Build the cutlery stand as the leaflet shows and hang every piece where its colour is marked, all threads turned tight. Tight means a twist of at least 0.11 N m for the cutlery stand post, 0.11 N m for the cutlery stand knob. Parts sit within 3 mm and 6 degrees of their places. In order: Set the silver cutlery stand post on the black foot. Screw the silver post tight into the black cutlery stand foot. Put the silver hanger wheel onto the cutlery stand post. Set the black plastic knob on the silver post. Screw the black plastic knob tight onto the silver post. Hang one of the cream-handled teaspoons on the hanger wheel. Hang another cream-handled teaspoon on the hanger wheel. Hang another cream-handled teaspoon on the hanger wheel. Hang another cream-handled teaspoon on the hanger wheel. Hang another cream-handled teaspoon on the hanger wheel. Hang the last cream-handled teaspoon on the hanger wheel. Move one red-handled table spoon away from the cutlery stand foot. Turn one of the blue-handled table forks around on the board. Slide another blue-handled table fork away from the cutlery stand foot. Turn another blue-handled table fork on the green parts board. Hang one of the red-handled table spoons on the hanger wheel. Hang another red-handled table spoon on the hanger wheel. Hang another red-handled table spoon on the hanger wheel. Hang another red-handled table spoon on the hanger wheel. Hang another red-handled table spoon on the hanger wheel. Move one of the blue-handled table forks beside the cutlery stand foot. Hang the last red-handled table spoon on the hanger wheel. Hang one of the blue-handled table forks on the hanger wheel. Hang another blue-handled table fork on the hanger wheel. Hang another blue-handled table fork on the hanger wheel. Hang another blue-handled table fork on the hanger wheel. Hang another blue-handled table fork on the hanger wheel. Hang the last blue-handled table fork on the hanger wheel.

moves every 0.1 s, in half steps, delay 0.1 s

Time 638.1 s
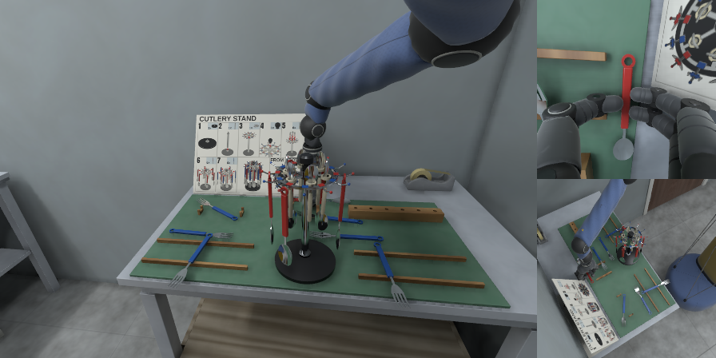C527 R528621454501600507515493599008t500484658i515514660m485515660e559493353

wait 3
R496492498
R496486498
R499472498
R499460496i500497500
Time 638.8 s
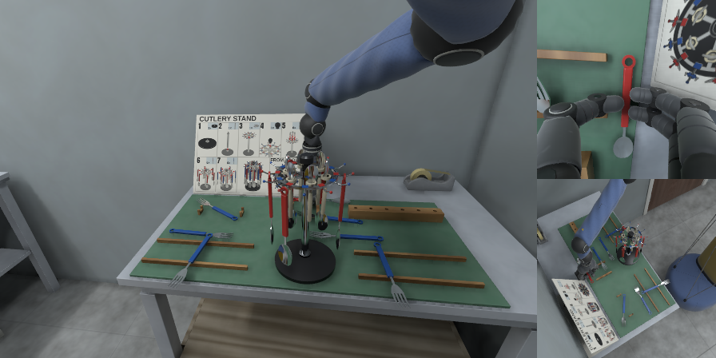C527 R528619454501600507515493599006t500485658i515514659m485514660e559492353

R498454491t500503498i500497499m500497498
R496460485t500504498
R495470484i500496498m500496498
R495480484t500505497
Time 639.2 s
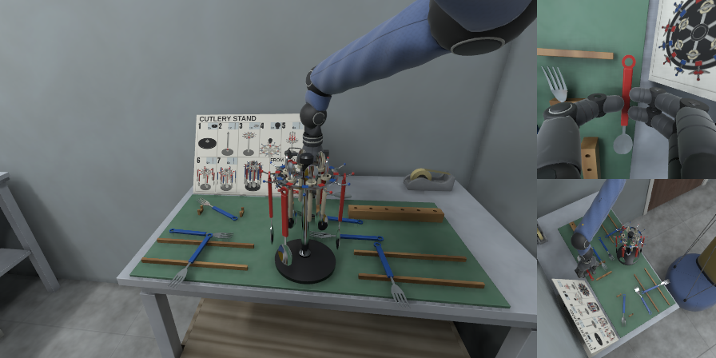C527 R528611452501600507515493599006t500485659i515513660m485513660e564489351

R496490488i500495498
Rt500506497
hold
hold
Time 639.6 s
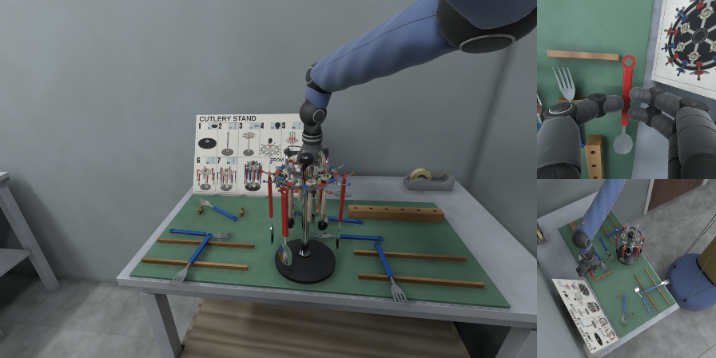C527 R527610451501600507515493599006t500485659i515513660m485513660e566488349

R513488490504504502500
R529478479509508506500
R550466463517512510500e578516410
R565456454522516513500e590534376
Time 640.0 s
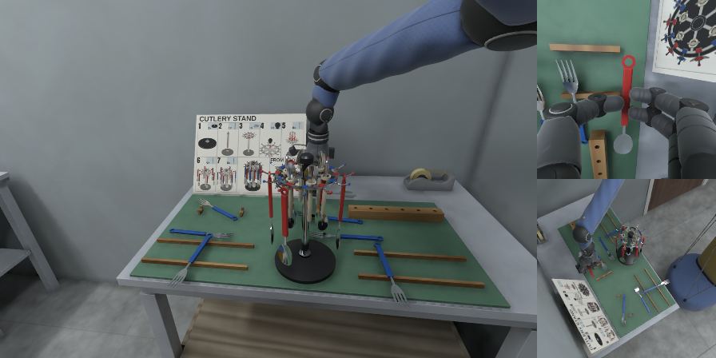C527 R531607448499599512519489598006t500485659i515513660m485513660e571488345

R575452447525520517500e593524361
R573452444526520515500
R569454439526520518500
R565454430525520521500
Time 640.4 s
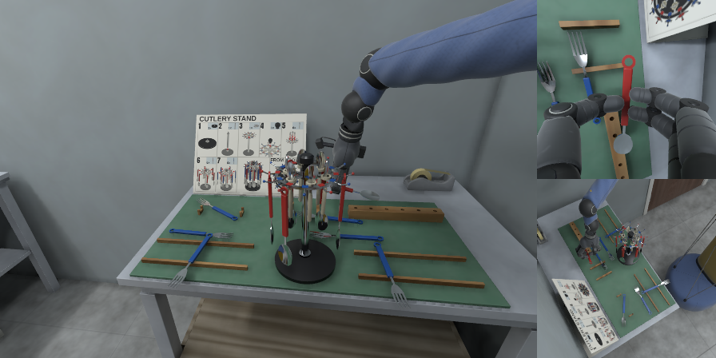C527 R547597437492595530534475590006t500485659i515513660m485513660e591491316

R563456424525518521500
R557458418527518523500
R551460410528518524500e557440348
R543460406526516525500
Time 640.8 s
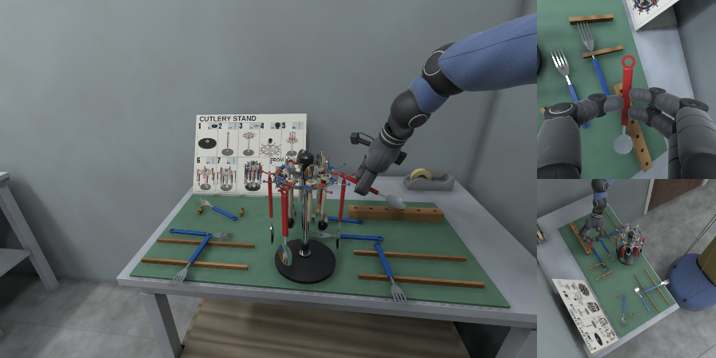C527 R560588421483586548551466579006t500485659i515513660m485513660e606484284

R535462399526516525500
R526466391527516530500
R513466383528516531500
R501468377529516533500
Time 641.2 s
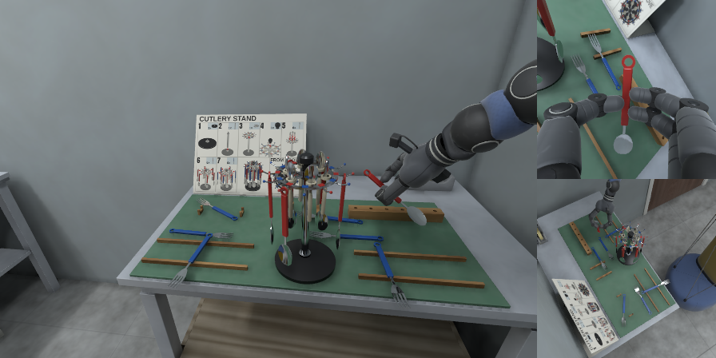C527 R567581399476572565567464564005t500485659i515513660m485513660e615467254

R484474375529514536500
R470480373530514537500
R452486378530512537500
R436492383529510539500
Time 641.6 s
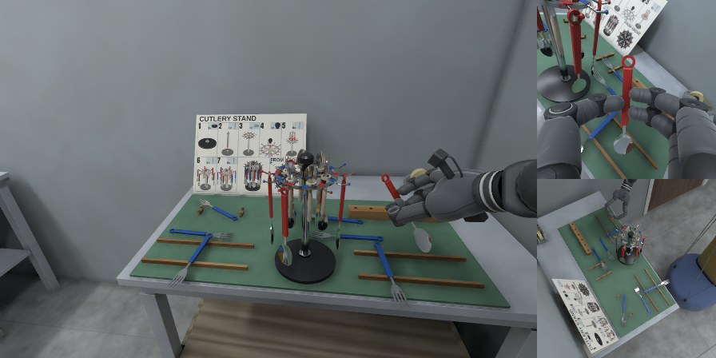C527 R562575373469550581582472550005t500485659i515513660m485513660e616449238

R418502396528510541500
R403512410528508541500
R397520435527506537500
R396522457525504534500e476632508
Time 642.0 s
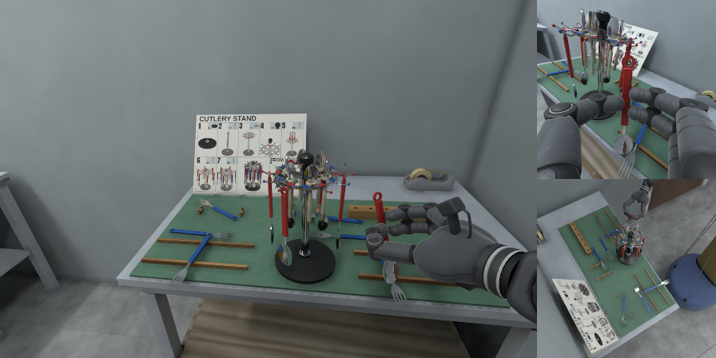C527 R545575353463525590591488540005t500485659i515513660m485513660e615457236

R410518487519502526500e474618515
R434508514513502518500
R458500524507500510500i500495497m500497500
R475496521
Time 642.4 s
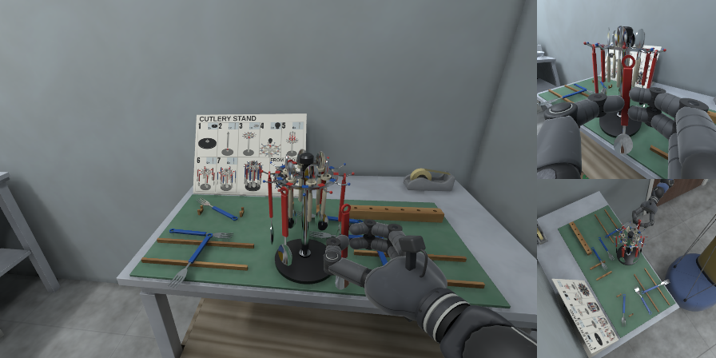C527 R528578352463508592593499538005t500485659i515513660m485513660e611479238

R490494513
hold
hold
R496490501
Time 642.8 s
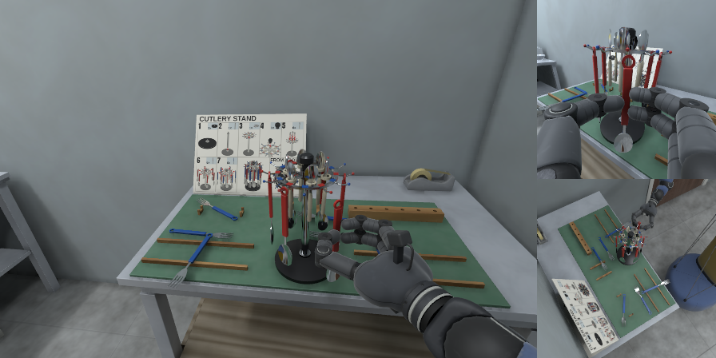C527 R526578355462507592593499538005t500485659i515513660m485513661e610482239

R492482506497502500500
R490478513
R488480514
R489488516
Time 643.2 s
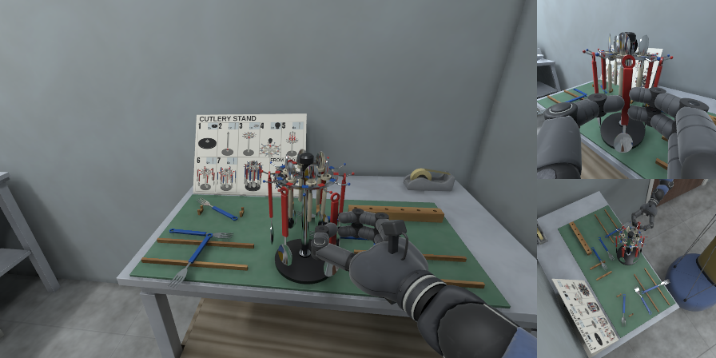C527 R525575357463508593593500537005t500485659i515513660m485513661e610481239

R490496517
R490500517
R490502517
R492502513
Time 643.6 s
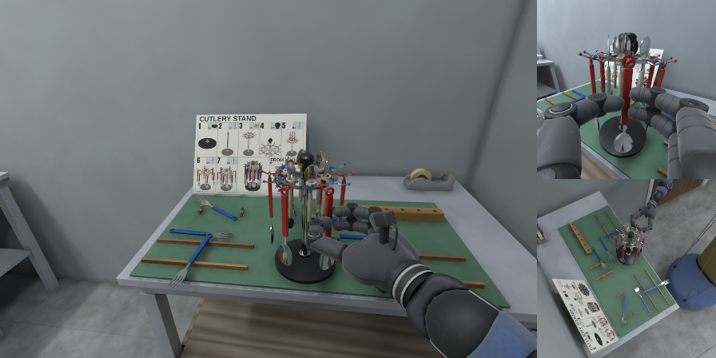C527 R523574361463508593593500537006t500485659i515513660m485513661e610482240

R493502508
R495502504
hold
hold
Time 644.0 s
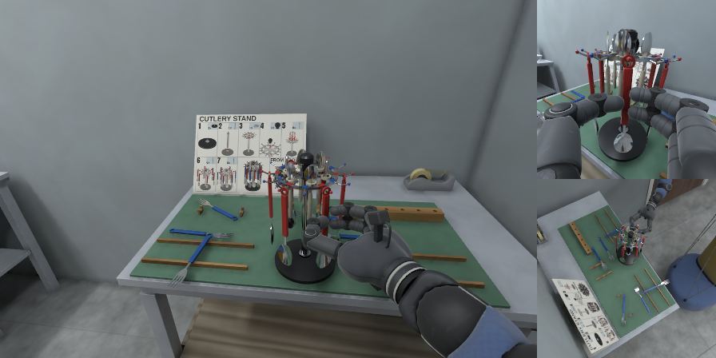C527 R522575363463508593593500537006t500485659i515513660m485513661e610484241

hold
R499498498499504498500t500504498m500497498
R499498498499506498500
Rm500498498
Rt500504498m500498499
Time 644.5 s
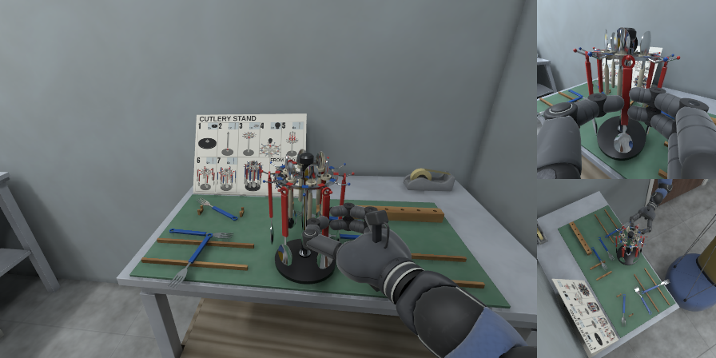C527 R523576363465509593594500535005t500485659i515513660m485513661e609485241

R496498498t500503498i500496498
R496500498
Rm500499500
hold
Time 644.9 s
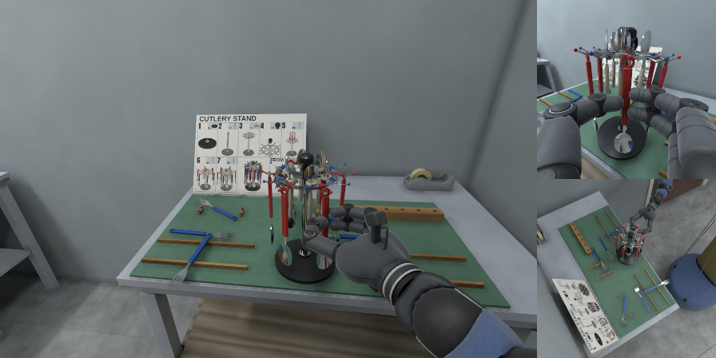C527 R523576363465509593594500535006t500485659i515513660m485513660e609485241

hold
R499500498501500502500
R500502500502498503500i500497498
Rt500501500i500499500
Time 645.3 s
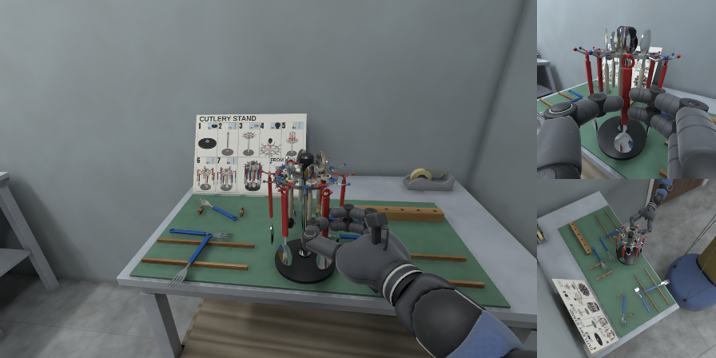C527 R523576363465508593594500535006t500485659i515513660m485513661e609486241

R497498500t500499500i500501500m500501500
Rt500498500i500502500m500503500
Rt500496500i500504500m500504500
Rm500504500
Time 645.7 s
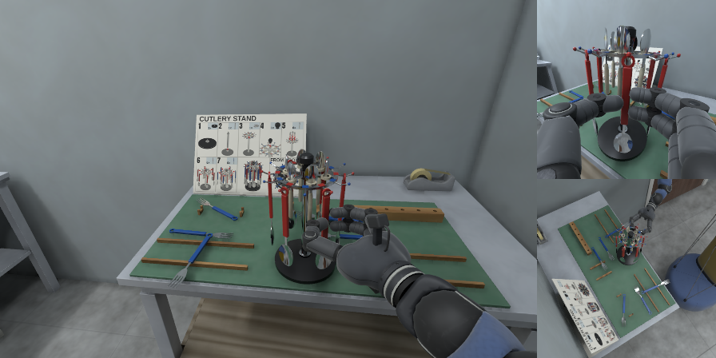C527 R523577363464507593593501536008t500483660i515514660m485514661e609486241

Rt500498499
Rt500500499
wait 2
R502496486m500500499
R508496474502500499500
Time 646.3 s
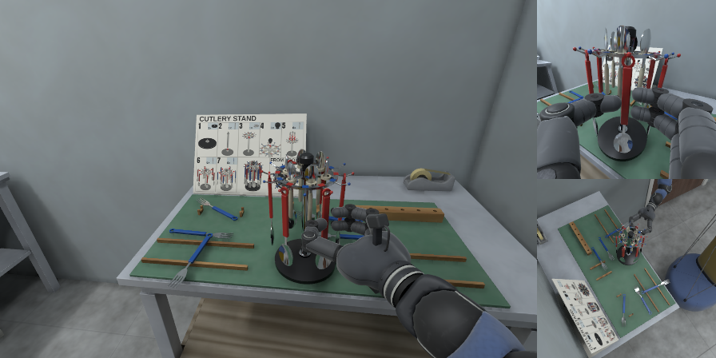C527 R523577363464507593593501536013t500481659i515517660m485518661e609486241

R517496460504500492500
R527500453506498481500
R536506458511496464500
R540512470515496449500
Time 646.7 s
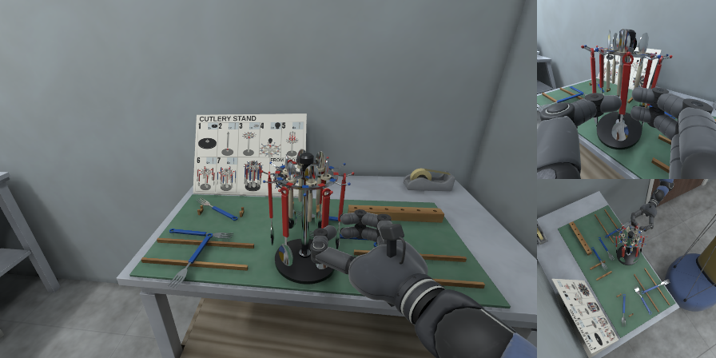C527 R527576355465508593593493536013t500481659i515517660m485517660e610482238

R544514482518494437500
R545516494521490427500
R545518504520488426500
R544518509517488425500
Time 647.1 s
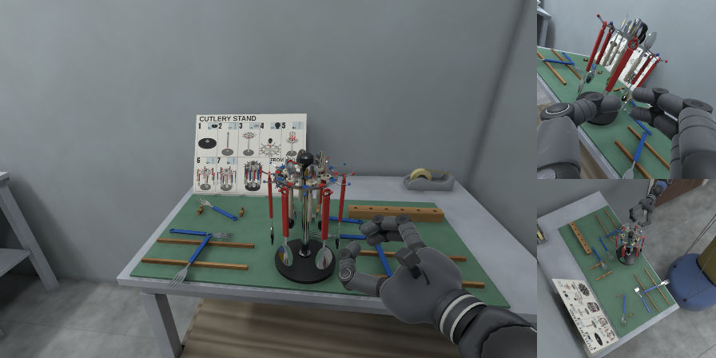C527 R537580351464512593578449536013t500481659i515517660m485517660e612476237

R545518514516488424500
R541518519513486423500
R539516523511482424500
R537516527508480424500
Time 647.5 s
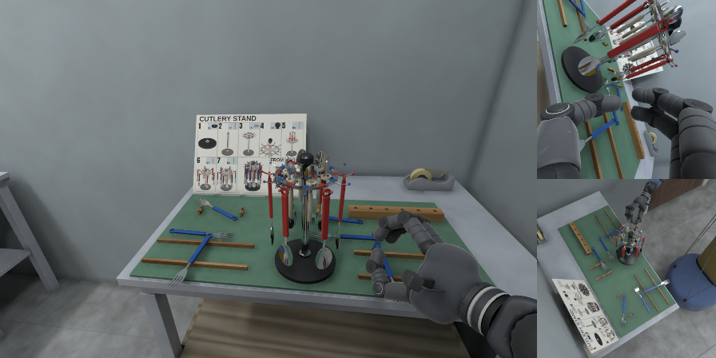C527 R547585355465521591533412533013t500481659i515517660m485517660e613471237

R535516531507478422500
R529514533506476424500
R527512537502472426500
R524514539501470427500
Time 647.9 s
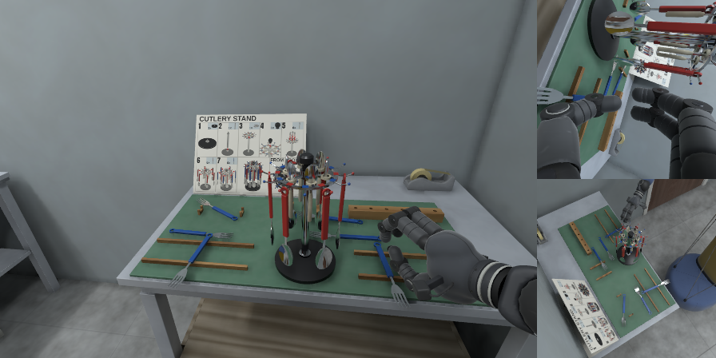C527 R555590361466534588475407527013t500481659i515517660m485517660e614466239

R520514540499466428500
R515512544498464430500e504486522
R512512543494462432500
R510512550491454427500
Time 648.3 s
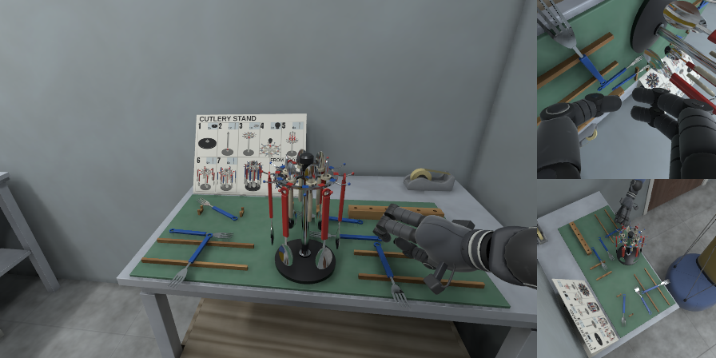C527 R559594370469551580427433514013t500481659i515517660m485517660e615462241

R504512549488452434500
R497512547486452438500
R495512546484450442500
R493510548482446446500
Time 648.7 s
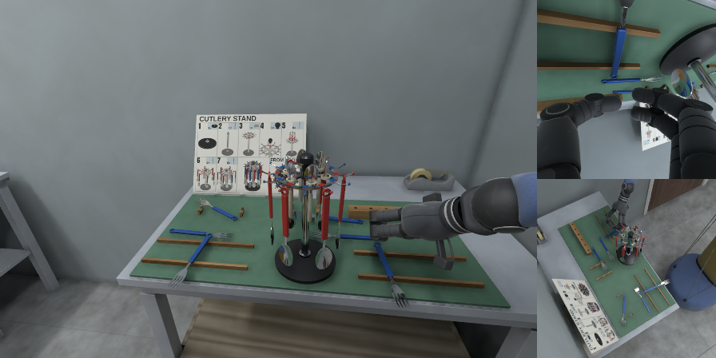C527 R561599380474570566404477486013t500481659i515517660m485517660e615464248

R487512547479444448500
R482512546479442451500
R477512547475440453500
R475514543472438459500e471542626
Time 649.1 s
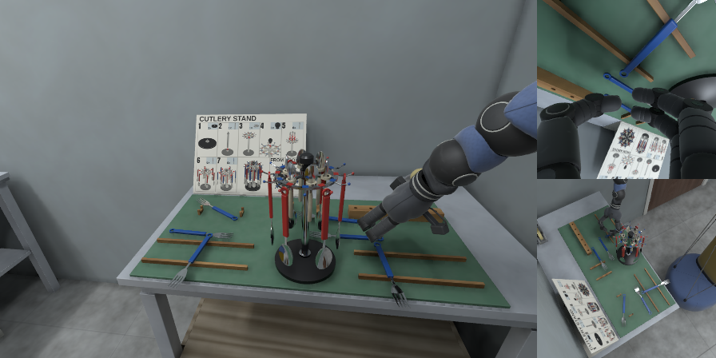C527 R559602390481586547416510447013t500481659i515517660m485517660e613472263

R470514540468436464500
R469514538466438468500
R466518535467442472500
R469524528469448475500
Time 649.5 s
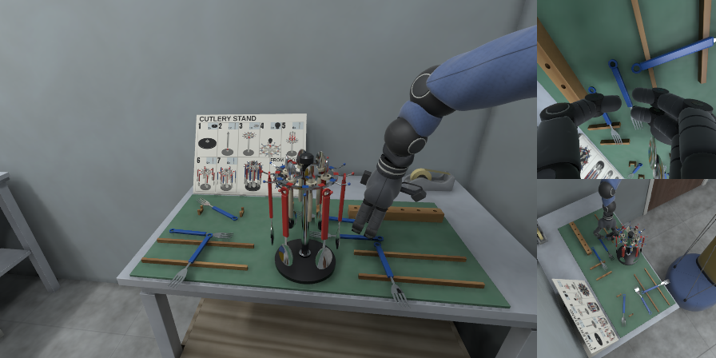C527 R555606398490597520454514412013t500481659i515517660m485517660e606480290

R475532521475460483500
R481540511482476489500
R490536503491488494500
R494526499498496497500
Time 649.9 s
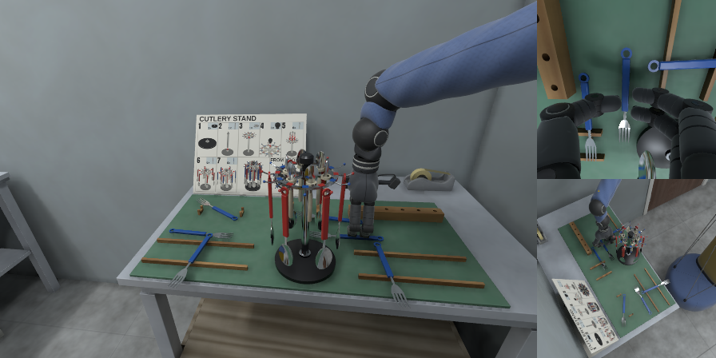C527 R551614403499600501483501401013t500481659i515517660m485517660e596486312

R499514498
hold
R496498498
hold
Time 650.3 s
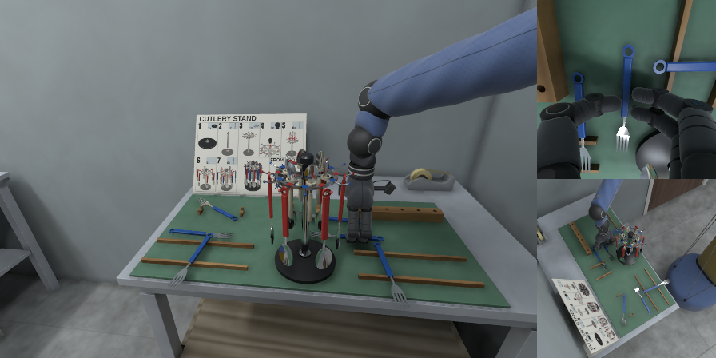C527 R550618403500600500485500401013t500481659i515517660m485517660e594488314

hold
hold
R499498498
R502500499
R502502499
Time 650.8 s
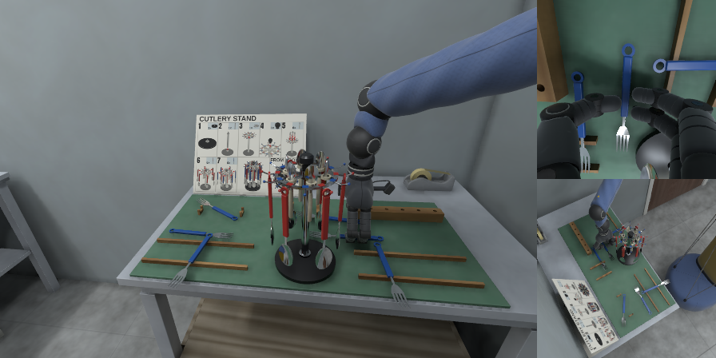C527 R550618403500600500485500401013t500481659i515517660m485517660e594488314

R502502499500502500500
R500502497
R499504498
R499506498
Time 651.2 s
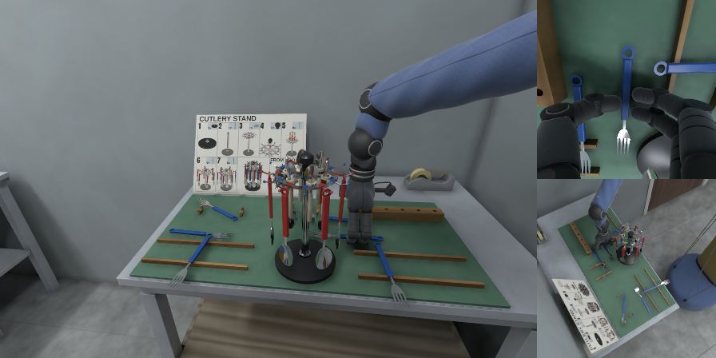C527 R551619403500600500484500401013t500481659i515517660m485517660e593488314

R499506498
R499506498
R497506500
R497506500
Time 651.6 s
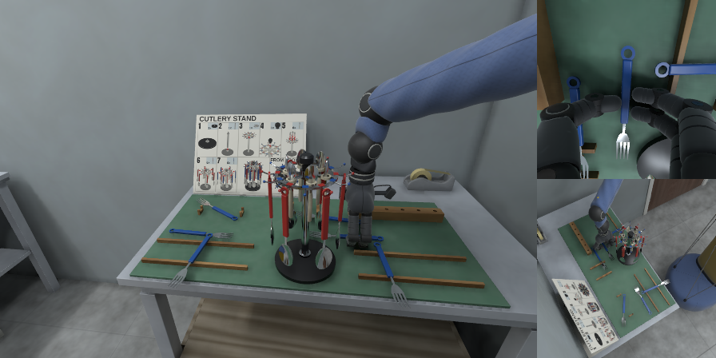C527 R551621403500600500484500401013t500481659i515517660m485517660e593489314

R499496498
Ri500500501m500499501
hold
hold
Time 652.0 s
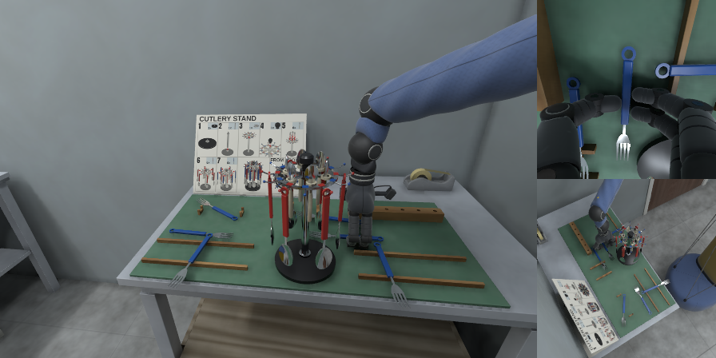C527 R551621403500600500484500401013t500481658i515517660m485518660e593490314

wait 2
R496496498
Rt500504500i500496500m500495500
R497496500t500505500i500495500m500495500
Ri500495500m500495500
